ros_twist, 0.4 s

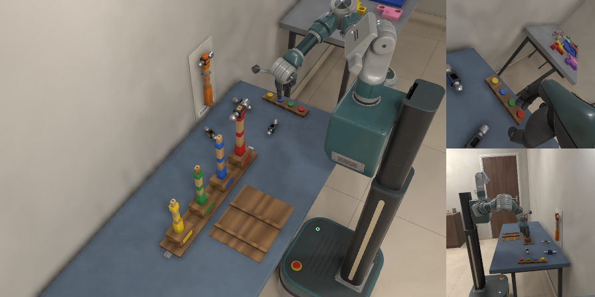R 425 -222 182, 1 -2 -100, 29 -96 2, 39, tips 15 20 124, 23 74 125, 7 73 126, -10 40 66, -21 39 60. Base. Camera -137 971 1304, 39 -54 -74, -83 -55 -4

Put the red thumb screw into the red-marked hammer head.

twist: {linear: {x: -0.080, y: -0.177, z: -0.136}, angular: {x: -0.01, y: -0.02, z: -0.89}}
gripper: {position: 0.039}
thumb: {thumb_x: 0.000, thumb_y: 0.000, thumb_z: 0.000}
index: {index_x: 0.000, index_y: 0.000, index_z: 0.000}
middle: {middle_x: 0.000, middle_y: 0.000, middle_z: 0.000}
ring: {ring_x: 0.000, ring_y: 0.000, ring_z: 0.000}
little: {little_x: 0.000, little_y: 0.000, little_z: 0.000}
cmd_vel: {linear: {x: 0.000, y: 0.000}, angular: {z: 0.000}}
